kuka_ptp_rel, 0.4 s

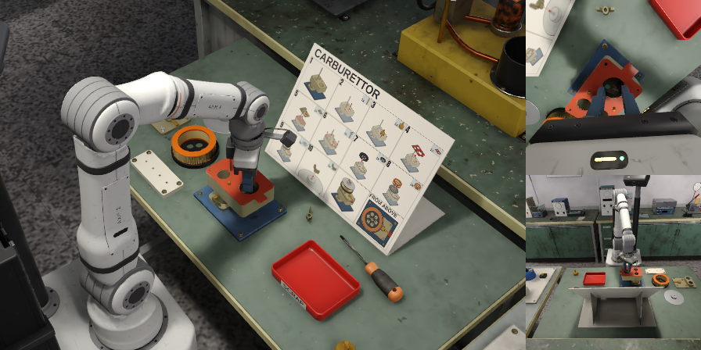R joints -11 1 125 0 55 53, 418 66 114, -1 -1 -100, -67 -74 1, 28. Torso joints 352. Base. Camera -184 -829 1292, 40 55 -73, 81 -58 0

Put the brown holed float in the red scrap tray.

PTP_REL {A1 0.06, A2 0.26, A3 0.28, A4 -0.01, A5 -0.50, A6 -0.06}
